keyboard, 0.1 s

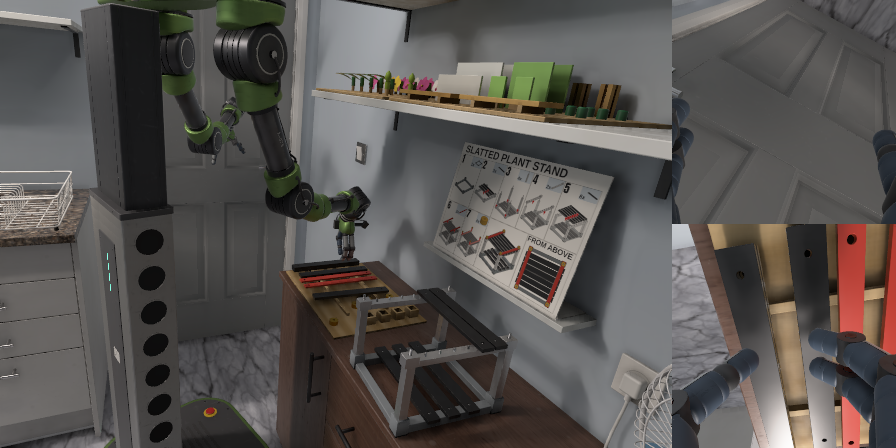R 75 594 1437, 0 100 0, 35 0 -94, 36, tips 0 -27 145, 12 26 146, -12 26 146. L -470 361 1948, 1 88 48, -74 33 -59, 126, tips 0 75 145, 12 -74 147, -12 -74 147. Base. Camera 1471, 3 32 95, 100 -8 0

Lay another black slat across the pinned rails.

R> a1 f3 w3 q1
